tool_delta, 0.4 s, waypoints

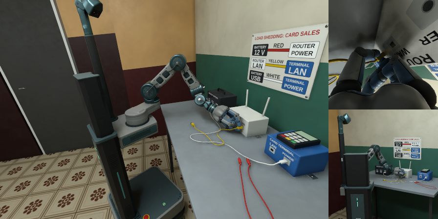R 379 439 722, 68 41 -61, 30 -91 -28, 4, tips 0 -25 159, -22 0 96, 0 -2 149, 16 0 128. Base. Camera 497, -4 39 92, 99 10 0

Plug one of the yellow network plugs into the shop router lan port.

R505501505499500500496t500524489i499500502m500488491r503500497
